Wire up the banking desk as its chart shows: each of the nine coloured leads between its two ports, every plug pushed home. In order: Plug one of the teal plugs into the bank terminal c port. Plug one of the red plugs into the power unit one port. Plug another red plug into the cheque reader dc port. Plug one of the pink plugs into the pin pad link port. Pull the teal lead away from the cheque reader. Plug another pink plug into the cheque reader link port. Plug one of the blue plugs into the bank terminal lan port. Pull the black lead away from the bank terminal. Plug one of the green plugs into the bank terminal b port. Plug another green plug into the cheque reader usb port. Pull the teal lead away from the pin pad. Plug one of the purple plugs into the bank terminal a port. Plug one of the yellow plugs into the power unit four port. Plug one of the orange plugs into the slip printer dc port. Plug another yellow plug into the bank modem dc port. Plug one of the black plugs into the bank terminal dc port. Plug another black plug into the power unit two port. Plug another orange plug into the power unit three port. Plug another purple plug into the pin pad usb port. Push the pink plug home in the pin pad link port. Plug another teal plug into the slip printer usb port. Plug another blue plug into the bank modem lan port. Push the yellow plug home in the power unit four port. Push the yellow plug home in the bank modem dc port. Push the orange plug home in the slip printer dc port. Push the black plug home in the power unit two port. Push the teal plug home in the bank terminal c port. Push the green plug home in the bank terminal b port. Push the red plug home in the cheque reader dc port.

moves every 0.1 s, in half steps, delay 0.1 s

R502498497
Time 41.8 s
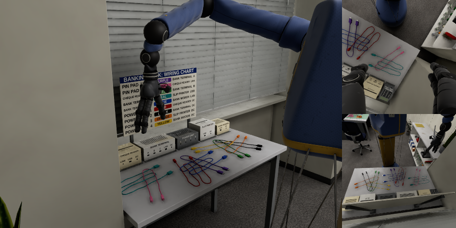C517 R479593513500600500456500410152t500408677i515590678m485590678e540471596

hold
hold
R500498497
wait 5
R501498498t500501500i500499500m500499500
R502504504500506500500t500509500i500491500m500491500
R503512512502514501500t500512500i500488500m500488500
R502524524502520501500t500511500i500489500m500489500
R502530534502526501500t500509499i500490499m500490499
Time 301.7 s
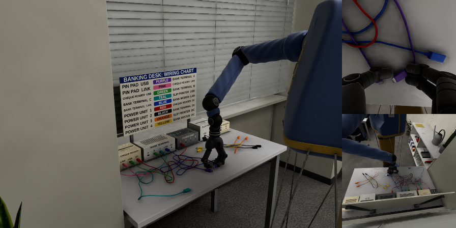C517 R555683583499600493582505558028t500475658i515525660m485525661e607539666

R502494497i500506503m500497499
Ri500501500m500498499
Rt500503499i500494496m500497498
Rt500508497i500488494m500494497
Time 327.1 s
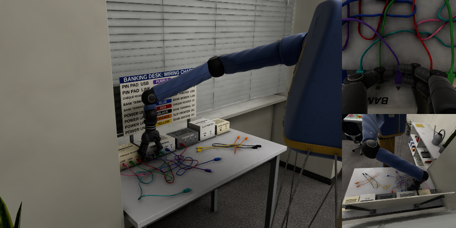C517 R467678601497600502421499439007t500482659i515508659m485516660e564551635

hold
hold
hold
hold
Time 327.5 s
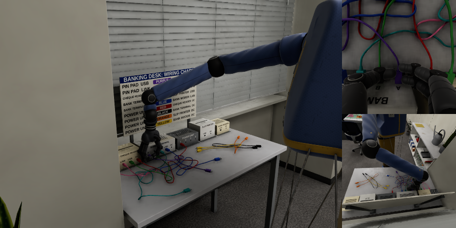C517 R467678601497600502421499439007t500482659i515508659m485516660e564551635

hold
hold
hold
hold
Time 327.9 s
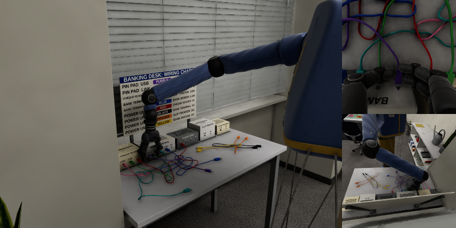C517 R467678601497600502421499439007t500482659i515508659m485516660e564551635

hold
hold
hold
hold
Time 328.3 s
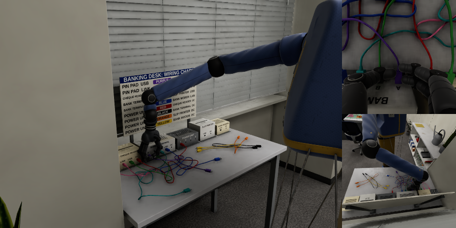C517 R467678601497600502421499439007t500482659i515508659m485516660e564551635

hold
hold
hold
hold
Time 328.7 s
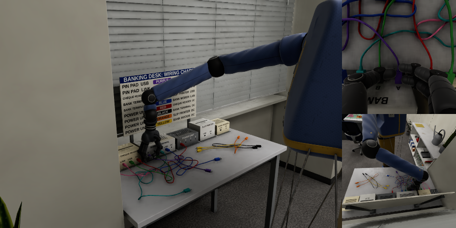C517 R467678601497600502421499439007t500482659i515508659m485516660e564551635

hold
hold
hold
hold
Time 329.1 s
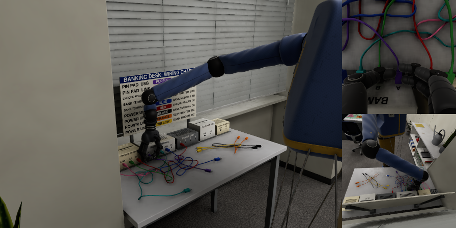C517 R467678601497600502421499439007t500482659i515508659m485516660e563551635

hold
hold
hold
hold
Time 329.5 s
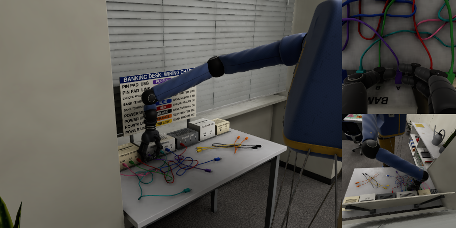C517 R467678601497600502421499439007t500482659i515508659m485516660e564551635

hold
hold
hold
hold
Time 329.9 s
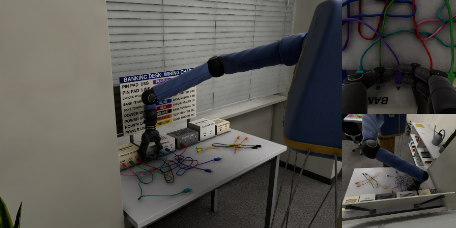C517 R467678601497600502421499439007t500482659i515508659m485516660e564551635

hold
hold
hold
hold
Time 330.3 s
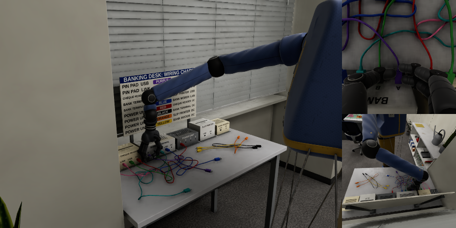C517 R467678601497600502421499439007t500482659i515508659m485516660e563551635

hold
hold
hold
hold
